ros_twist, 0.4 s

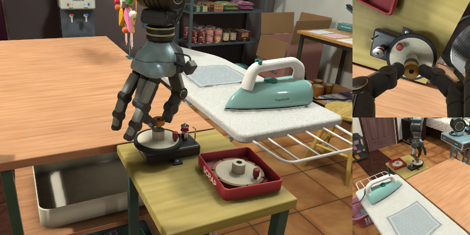R 637 154 106, 1 0 -100, -89 -46 -1, 21, tips 0 -23 175, 30 102 174, 0 21 178, -30 95 176. Camera 497 -562 432, 22 88 -41, 97 -23 4

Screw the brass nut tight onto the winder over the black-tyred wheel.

twist: {linear: {x: -0.001, y: 0.000, z: -0.015}, angular: {x: 0.00, y: 0.00, z: 0.00}}
gripper: {position: 0.006}
thumb: {thumb_x: 0.000, thumb_y: 0.000, thumb_z: 0.000}
index: {index_x: 0.000, index_y: 0.000, index_z: 0.000}
middle: {middle_x: 0.000, middle_y: 0.000, middle_z: 0.000}
ring: {ring_x: 0.000, ring_y: 0.000, ring_z: 0.000}
